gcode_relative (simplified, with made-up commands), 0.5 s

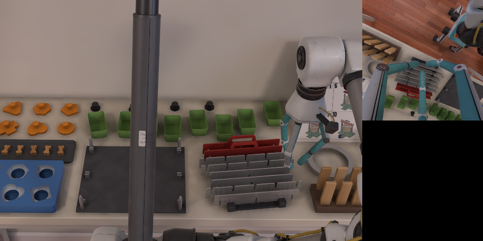R 337 -341 1090, 0 0 -100, 0 100 0, 18, tips 0 -16 200, 13 7 199, -13 7 199. Base. Camera -535 -94 1980, 74 1 -67, 4 -100 3

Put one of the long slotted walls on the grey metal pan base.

G91 G1 X14.6 Y5.2 Z-12.7 A-0.3 B0.3 C11.3 S17.6
